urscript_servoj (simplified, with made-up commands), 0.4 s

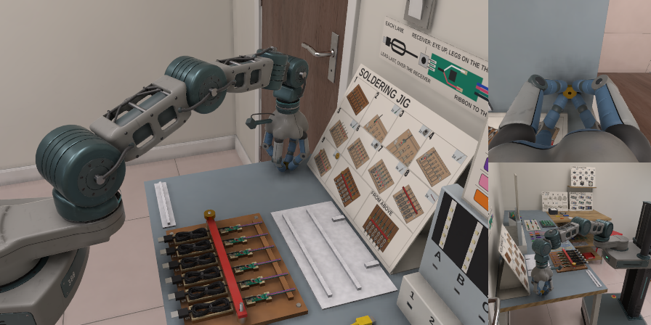R joints -16 -25 67 40 0 73 -16, 629 397 818, 0 0 -100, 54 84 0, 19, tips 0 -19 156, 20 0 157, 0 18 157, -18 0 157. Torso joints 551. Base. Camera 454 -601 1459, 5 84 -53, 100 -7 -2
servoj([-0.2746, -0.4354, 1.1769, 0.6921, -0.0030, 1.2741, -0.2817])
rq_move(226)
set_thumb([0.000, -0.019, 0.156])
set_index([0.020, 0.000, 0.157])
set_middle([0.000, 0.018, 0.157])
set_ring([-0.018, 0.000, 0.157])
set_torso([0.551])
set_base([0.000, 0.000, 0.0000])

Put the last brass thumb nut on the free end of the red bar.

servoj([-0.2779, -0.4313, 1.1576, 0.6901, -0.0039, 1.2949, -0.2816])
rq_move(250)
set_thumb([0.000, -0.005, 0.149])
set_index([-0.002, 0.000, 0.144])
set_middle([0.000, -0.006, 0.144])
set_ring([0.004, 0.000, 0.145])
set_base([0.000, 0.000, 0.0001])
